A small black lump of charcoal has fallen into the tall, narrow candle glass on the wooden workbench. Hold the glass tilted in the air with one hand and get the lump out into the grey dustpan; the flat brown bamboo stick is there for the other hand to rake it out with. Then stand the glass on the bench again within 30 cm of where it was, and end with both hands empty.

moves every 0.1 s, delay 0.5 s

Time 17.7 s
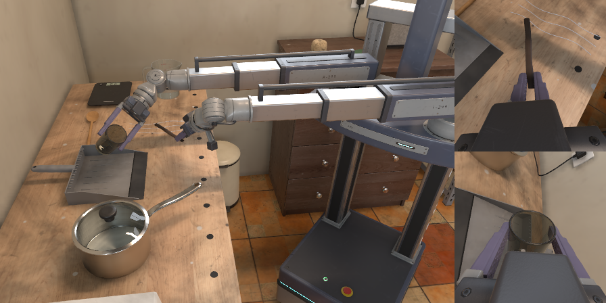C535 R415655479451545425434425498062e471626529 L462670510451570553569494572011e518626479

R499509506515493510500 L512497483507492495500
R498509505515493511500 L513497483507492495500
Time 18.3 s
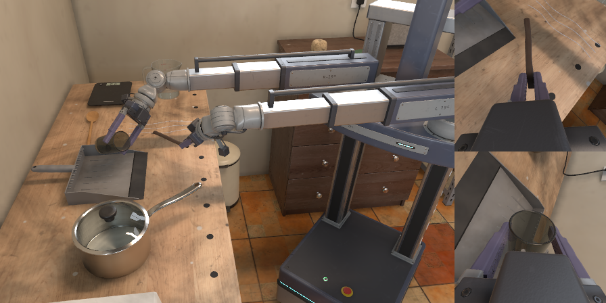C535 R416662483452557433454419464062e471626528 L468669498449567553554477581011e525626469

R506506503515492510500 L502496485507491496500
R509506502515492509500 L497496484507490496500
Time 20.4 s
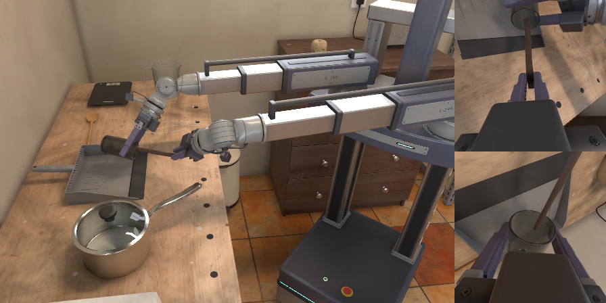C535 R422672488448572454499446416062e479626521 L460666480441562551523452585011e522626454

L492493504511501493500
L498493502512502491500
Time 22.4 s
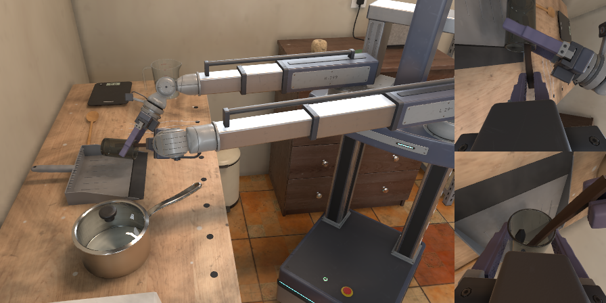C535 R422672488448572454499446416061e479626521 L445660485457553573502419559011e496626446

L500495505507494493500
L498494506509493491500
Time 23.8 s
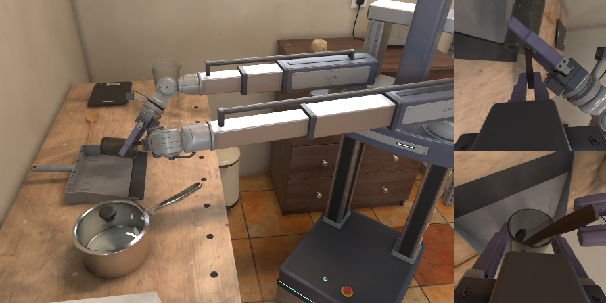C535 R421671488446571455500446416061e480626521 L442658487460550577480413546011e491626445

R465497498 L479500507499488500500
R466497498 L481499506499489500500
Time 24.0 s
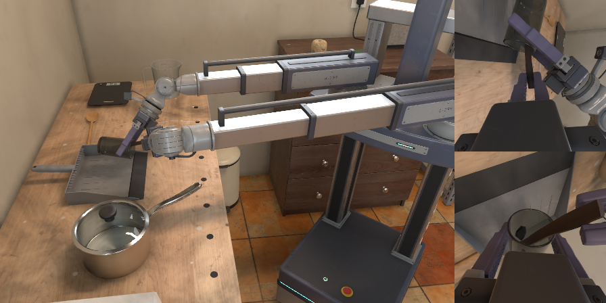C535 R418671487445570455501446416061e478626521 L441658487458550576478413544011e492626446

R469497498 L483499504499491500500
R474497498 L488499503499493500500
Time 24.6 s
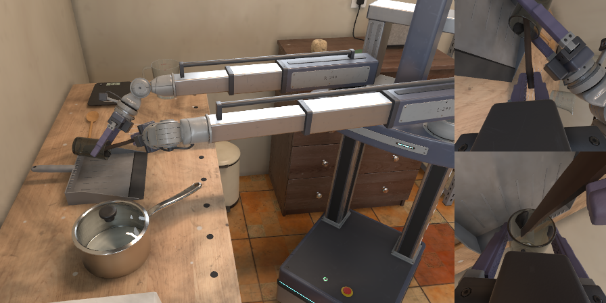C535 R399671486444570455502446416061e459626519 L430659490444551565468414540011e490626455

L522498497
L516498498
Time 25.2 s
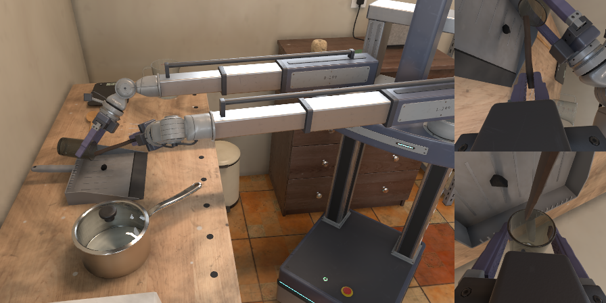C535 R389671485444570455502446416061e449626518 L430660490439552560465415539011e493626458

R511493509493505498500 L514503493494504502500
R517491515488508496500 L520506491490506504500
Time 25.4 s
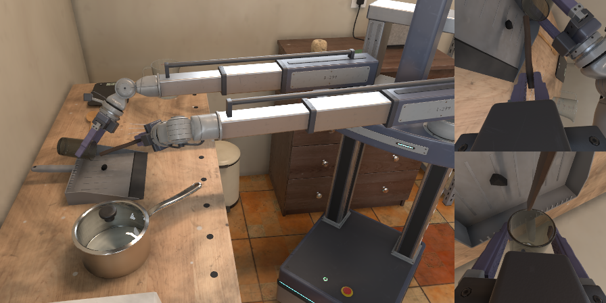C535 R389670485444569455502446416061e449626518 L434660490439552560465415539011e497626458

R522490518486509494500 L522507491488507505500
R526491519485510493500 L521507493488508505500
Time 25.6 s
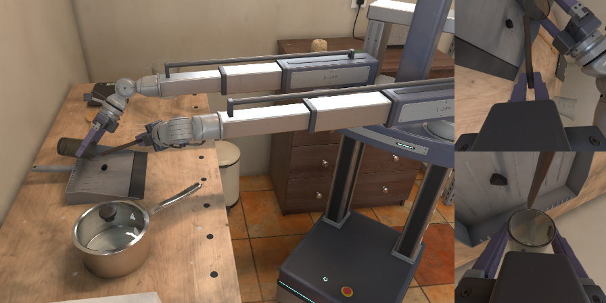C535 R389670485444569455502446416061e449626518 L434660490439552560465415539011e497626458

R529492519485509492500 L519506495488509505500
R531494518486509490500 L516505498489509506500
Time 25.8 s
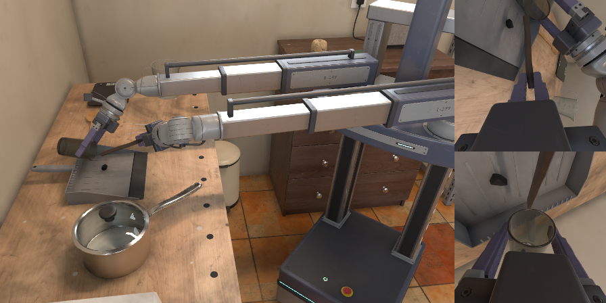C535 R389670486444569455501445416061e450626519 L435660490439553560466415541011e498626458

R532495518486508489500 L513504500489509506500
R533496516487508489500 L511503502489509506500
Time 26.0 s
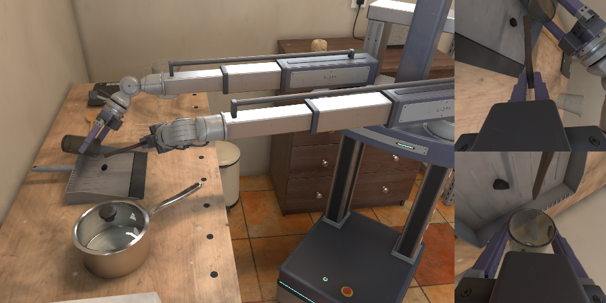C535 R392669488443567452495440421061e453626522 L438661488440555559470417547011e500626456

R533496516487508489500 L509503504490509506500
R534496515487508488500 L509502507490510506500
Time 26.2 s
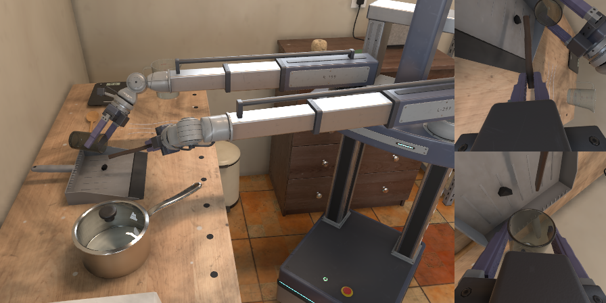C535 R397668492443565450487432428061e458626527 L442663486441558557475420555011e504626456

R534497515487508487500 L508502509491510507500
R534496514488507487500 L507501510491510507500
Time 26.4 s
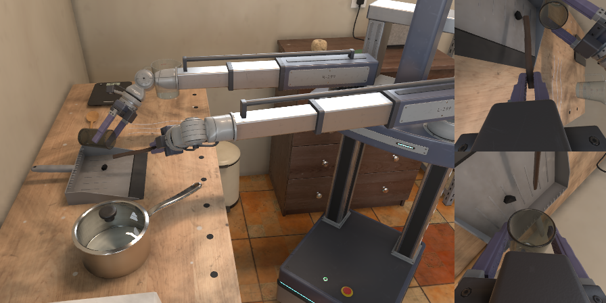C535 R401667495444564447480428434061e463626532 L445664486443560556480423561011e506626456

R534497514488507487500 L506501510491510507500
R533496514489507487500 L506500511491510507500
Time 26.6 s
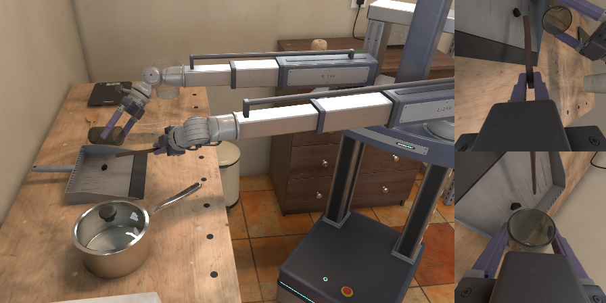C535 R409666499447563444468423444061e468626537 L448665486444562555489429569011e508626457

R533496513489508487500 L506500513492510507500
R532495514489508486500 L506500514492510506500
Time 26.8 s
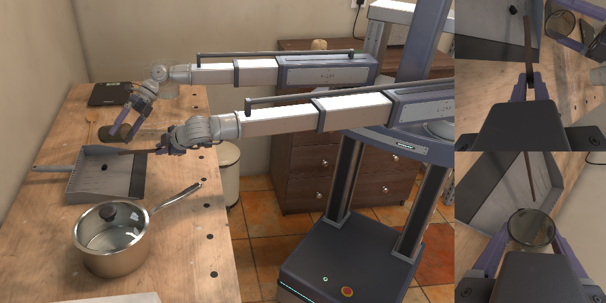C535 R416666503449562441459422453061e473627541 L449666487445563555497433574011e509627459

R531495513489508486500 L506500514492511506500
R530495513489508486500 L506500515492511507500
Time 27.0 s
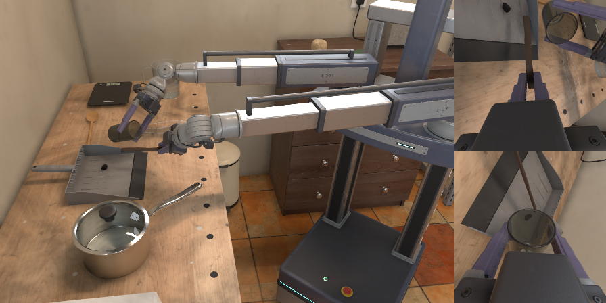C535 R422666506451562438449422462061e478627545 L450667489445564554505438578011e509627460

R530494512489508487500 L506501515492511507500
R529494513489508487500 L506501515492511507500
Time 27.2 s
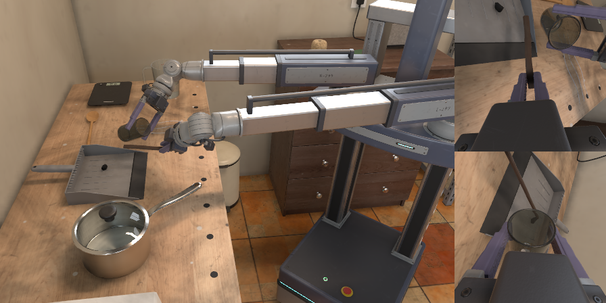C535 R428665508454561436441425471061e483627548 L451667492446564554514443581011e510627462

R529493513489508487500 L507500516492511507500
R527493513489508487500 L507500516492511508500
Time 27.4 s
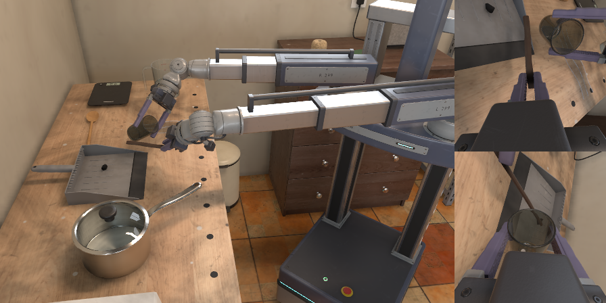C535 R433665511455561434435428478061e488627552 L452667494447565554520447583011e510627465

R526492513488509487500 L508500516492511508500
R525492514488509487500 L508501514492511507500
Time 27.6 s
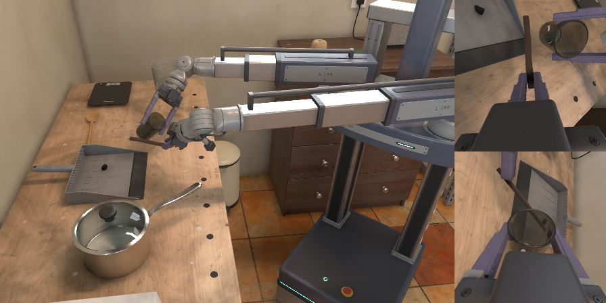C535 R440664514458560432425435490061e492626555 L453668497448566555530454584011e510626467

R524491514489509487500 L508501513493510507500
R523491515489509488500 L508501513492511507500
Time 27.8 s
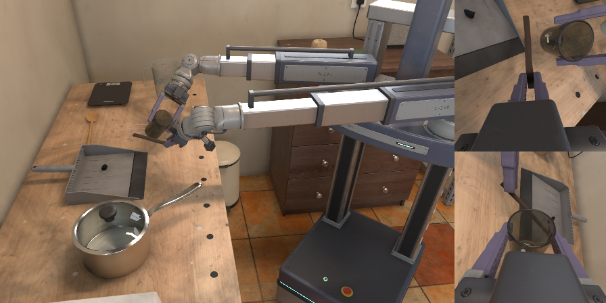C535 R446663517459558430419442499061e497626558 L454668500449567555538461584011e511626470

R522490515489509488500 L508501512492511507500
R522490516488509488500 L508501511492510507500
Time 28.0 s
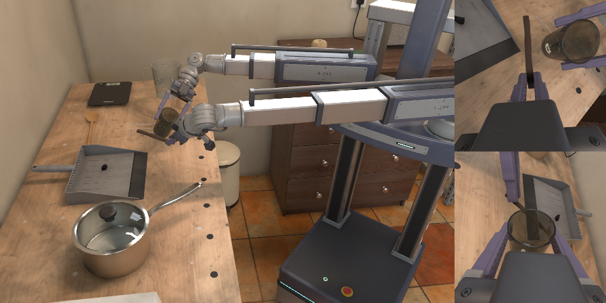C535 R451662519461556428414450508061e501626561 L455669504450567555547468582011e512626473

R521490516489509488500 L508501509492509507500
R518491514490508490500 L507501507492508506500
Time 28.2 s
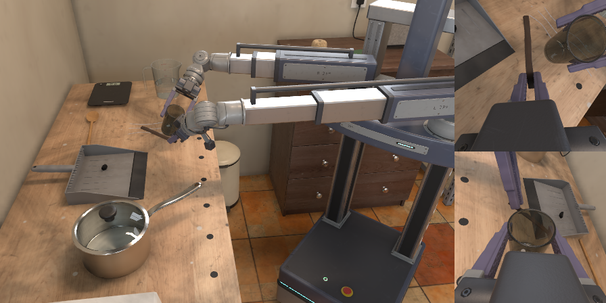C535 R455661521461555426411456515061e506626565 L456669506451568555552473581011e513626475

R513492512492506492500 L505501504494507505500
R507495507
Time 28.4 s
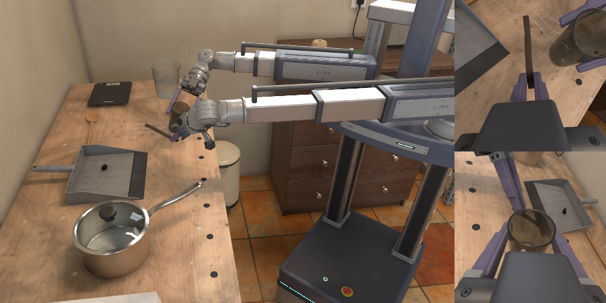C535 R461659525461552424409468525061e510626568 L458669509452568555561482577011e514626478

R503497503498502498500 L501499500499502501500
hold
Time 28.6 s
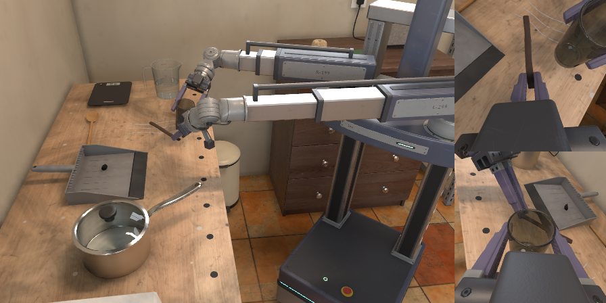C535 R465658529460549423408478533061e514626571 L460670512452569554567489573011e515626480

R501498499500500500500
hold
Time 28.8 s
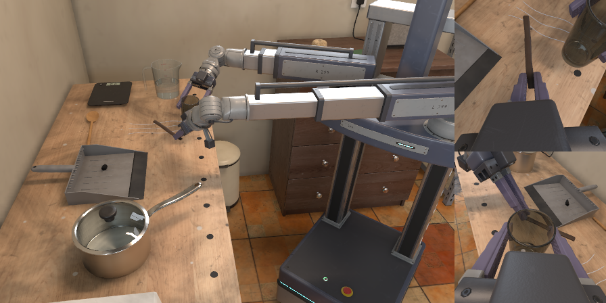C535 R469656532459547421409488540061e518626574 L461670513452570553572496570011e516626482

L501499499
hold
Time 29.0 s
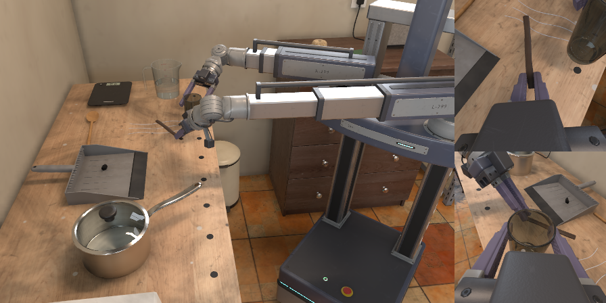C535 R470655533459545421410493543061e520626576 L461671514453571553574499567011e516626483

hold
R501499499
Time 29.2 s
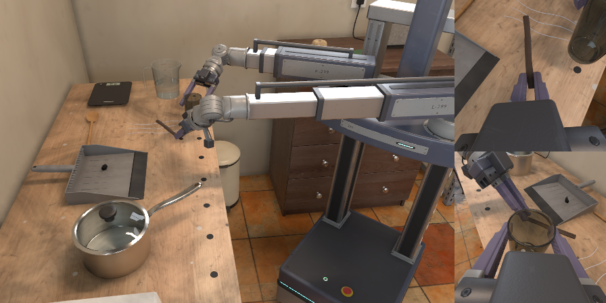C535 R470655534458545421410494544061e520626576 L461671514453571553574500567011e516626483

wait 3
R501501499 L501501499
R501507499e500509500 L501507499e501509500
R500516499e500517500 L501516499e500517501
R500524499e499523499 L500524499e499523502
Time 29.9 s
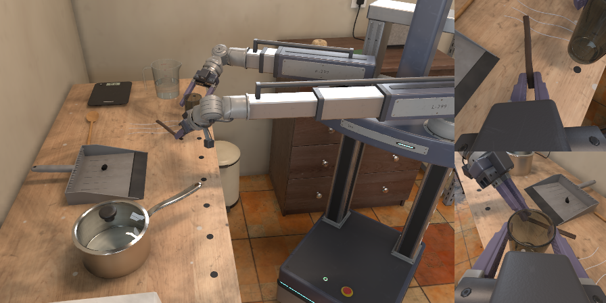C535 R470655534459545421410494543061e520626576 L461671514453571553574500567011e516626483

R501528499e499525499 L500529499e498525503
R501529499e500525499 L501530500e498525503
R501527500e500524500 L501527500e499524502
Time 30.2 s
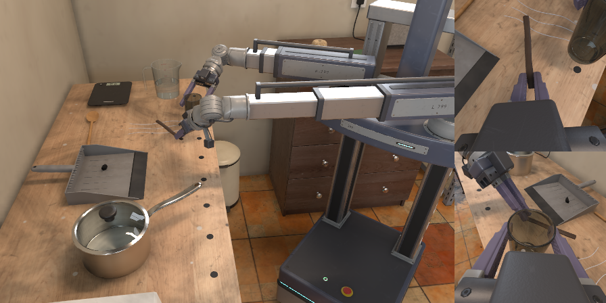C535 R470655534459545421410494543061e520627576 L461671514453571553574500567011e516627483

R501521500e500524501 L501521500e502524500
R501512500e501517501 L501513499e502517498
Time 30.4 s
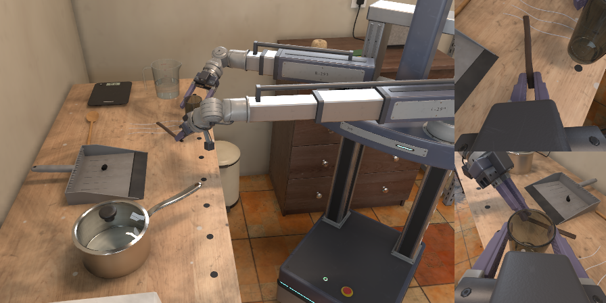C535 R470658534459545421410494543061e520630576 L462674514453571553574500567011e516630483

hold
hold
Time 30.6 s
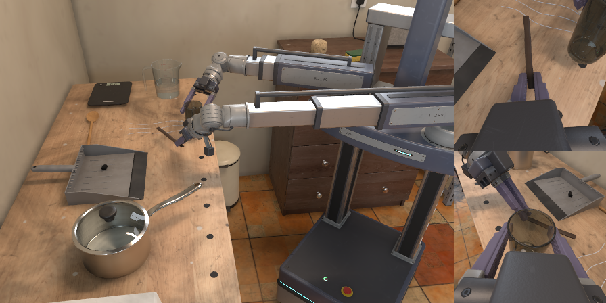C535 R470664533459546421410494543061e520635575 L461680514453571552574500567011e516635483

hold
hold
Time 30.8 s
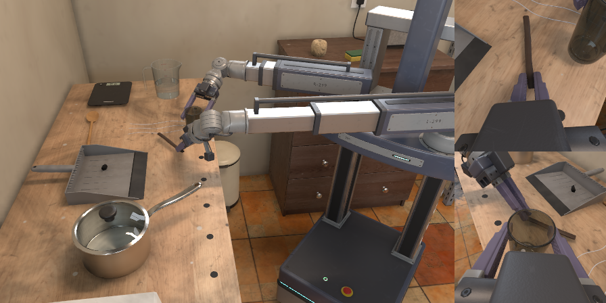C535 R470669533459547421410494543061e520640575 L461685514454572552574500567011e516640483

R500499499500500500520 L500500499499500500524
hold
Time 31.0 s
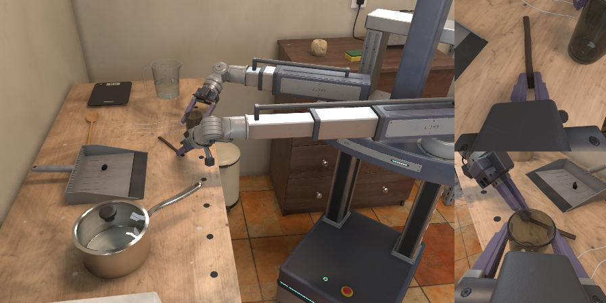C535 R470672534459545421410494543061e520644576 L461688514453570553574500567011e516644483

hold
hold
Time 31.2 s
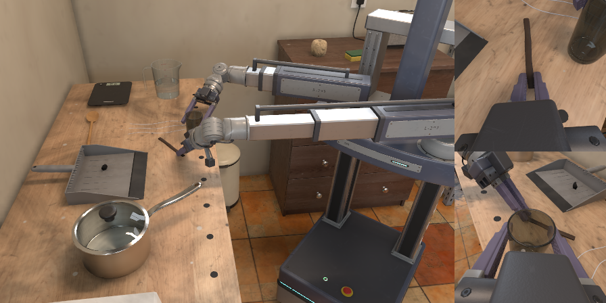C535 R470672534459545421410494543060e520644576 L462688514453570553574500567011e516644483

hold
hold
hold
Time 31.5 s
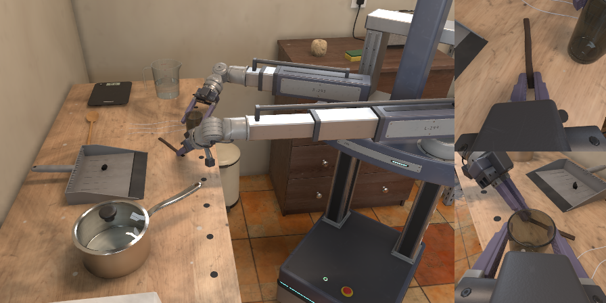C535 R470672534459545421410494543060e520644576 L462688514453570553574500567011e516644483

hold
hold
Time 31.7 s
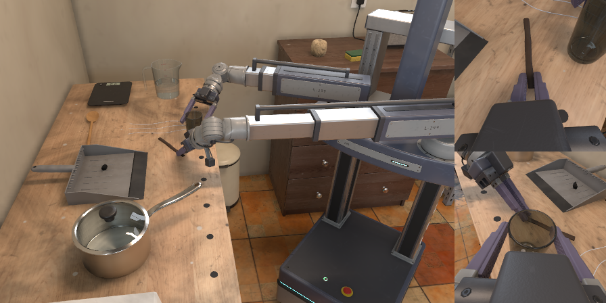C535 R470672534459545421410494543069e520644576 L462688514452570553574500567011e516644483

R504499505 L503496504502501501500
R508498514 L503490504505501504500
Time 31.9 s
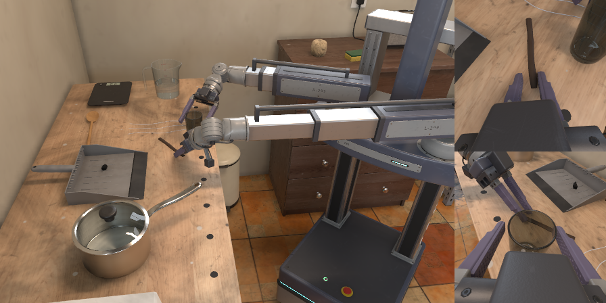C535 R470673533459545421410494543080e520644576 L461688513452570552574501567028e516644482

R513496524499500501500 L502482500508500507500
R517494531498500502500 L504477496510500508500
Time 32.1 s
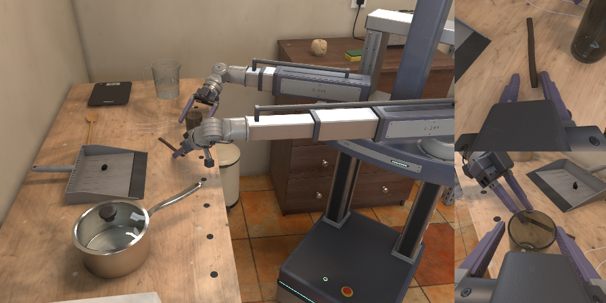C535 R470673533459545421410494543080e520644576 L461688513452570552574500567034e516644482

R518491534497500502500 L506475493510500509500
R518489534496500502500 L509476490509500509500
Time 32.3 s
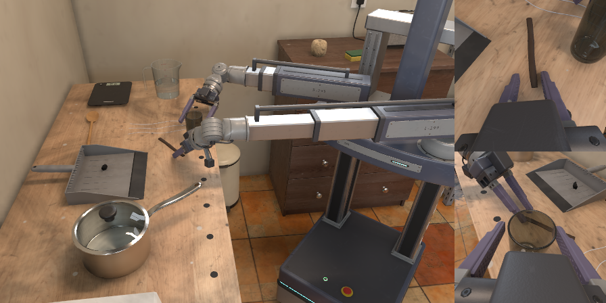C535 R470673534459545421410494543080e520644576 L461688513452570552574500567034e516644482

R515488530495500502500 L510480488508500507500
R513488524496500503500 L510484488506500505500
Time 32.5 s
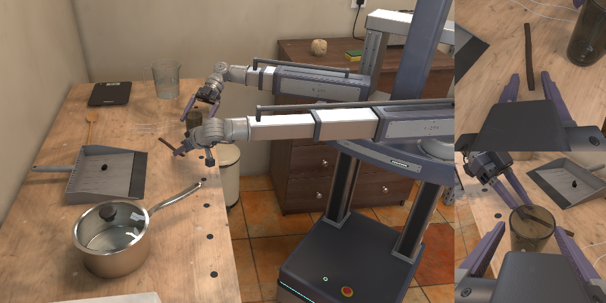C535 R472672537459545421410494543080e521644577 L461686514450567555574500567035e517644482

R508491515497500502500 L507490491504500503500
hold
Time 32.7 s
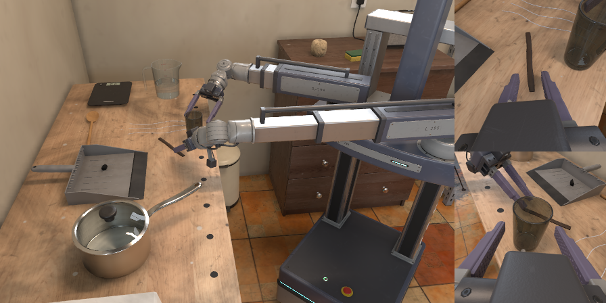C535 R475671544458543420410494543080e524644582 L462682513446560560574500567035e520644480

hold
hold
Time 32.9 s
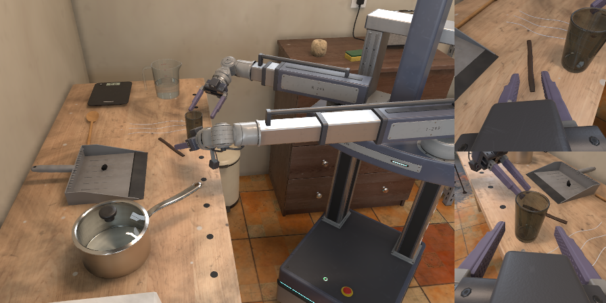C535 R478669551458540419410494544080e527644588 L464677511443553563574500567035e524644476

hold
hold
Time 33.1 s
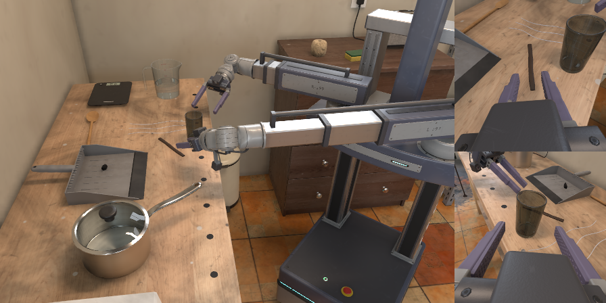C535 R481667555457537418410493544080e529644593 L466675509441549565574500567035e527644473

hold
hold
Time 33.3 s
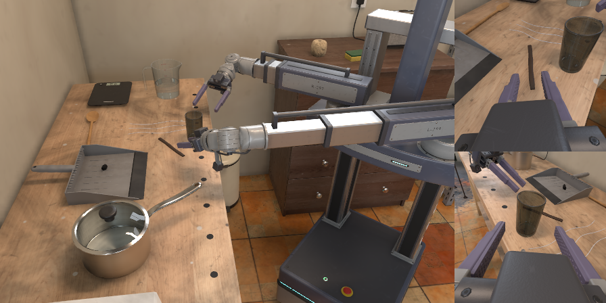C535 R481667556457536417410493544080e530644595 L466674509441548565574500567035e528644472

hold
hold
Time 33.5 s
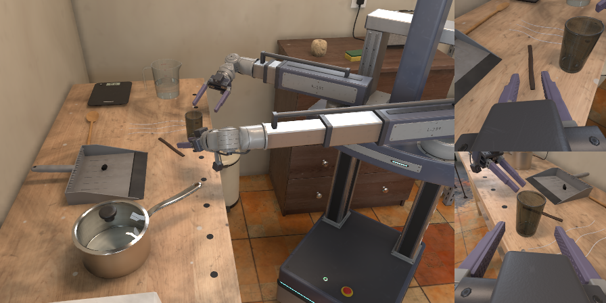C535 R481667556457536417410493544080e530644595 L466674509441548565574500567035e528644472

hold
hold
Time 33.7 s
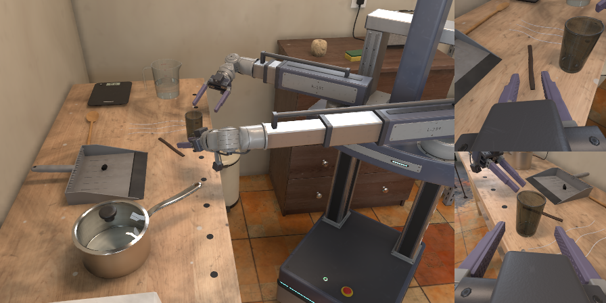C535 R481667556457536417410493544080e530644595 L466674509441548565574500567035e528644472

hold
hold
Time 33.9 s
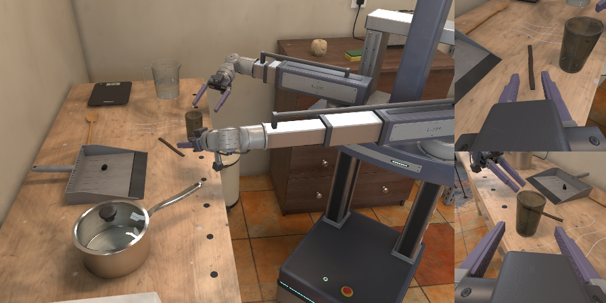C535 R481667556457536417410493544080e530644595 L466674509441548565574500567035e528644472

done
